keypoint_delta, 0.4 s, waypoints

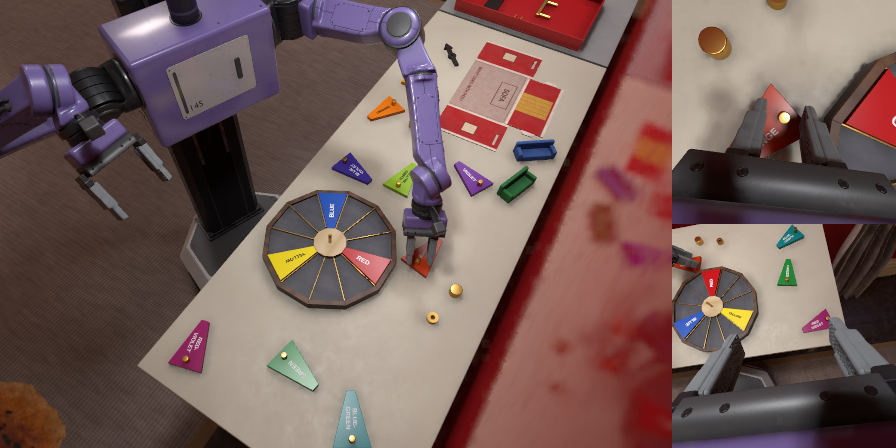R -336 658 488, 52 77 -37, -53 -5 -85, 94. L 205 993 546, -3 88 -47, -100 0 5, 38. Base. Camera 1029, 0 84 54, 100 0 0

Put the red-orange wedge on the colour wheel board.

R500500500 L500503500501502501501501500 B500500500
